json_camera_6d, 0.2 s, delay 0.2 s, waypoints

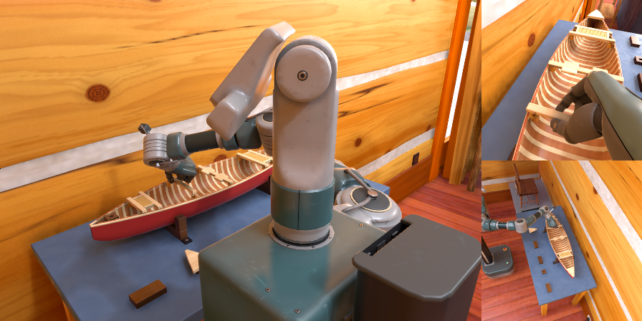R -203 57 1175, -31 63 71, 77 -27 58, 2, tips 16 35 124, 16 59 126, 7 45 63, -10 43 56, -22 41 51. Base. Camera 650, -3 -92 -40
{"arm": {"position": [-0.203, 0.057, 1.175], "rotation": [-0.559, -0.726, 0.401, 0.770, -0.274, 0.576], "gripper": 0.002, "thumb": [0.016, 0.035, 0.124], "index": [0.016, 0.059, 0.126], "middle": [0.007, 0.045, 0.063], "ring": [-0.010, 0.043, 0.056], "little": [-0.022, 0.041, 0.051]}, "base": [0.000, 0.000, 0.000]}

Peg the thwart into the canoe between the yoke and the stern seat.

{"arm": {"position": [-0.203, 0.066, 1.179], "rotation": [-0.560, -0.725, 0.400, 0.769, -0.276, 0.577], "gripper": 0.000, "thumb": [0.018, 0.048, 0.120], "index": [0.018, 0.046, 0.121], "middle": [0.007, 0.045, 0.063], "ring": [-0.011, 0.043, 0.056], "little": [-0.021, 0.041, 0.051]}, "base": [0.000, 0.000, 0.000]}
